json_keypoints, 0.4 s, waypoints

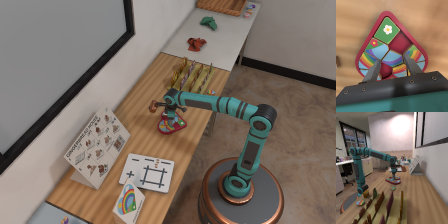R 565 -209 35, 0 0 -100, -5 100 0, 65. Base. Camera 454 975 1453, 7 -66 -75, -99 -12 1
{"arm": {"points": [564.6, -209.2, 155.1, 566.7, -251.3, 34.9, 562.4, -166.5, 35.2]}, "base": [0.0, 0.0, 0.000]}

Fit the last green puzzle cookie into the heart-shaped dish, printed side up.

{"arm": {"points": [558.5, -258.3, 186.9, 561.5, -301.6, 66.9, 556.5, -215.0, 66.9]}, "base": [-0.2, -0.3, 0.000]}
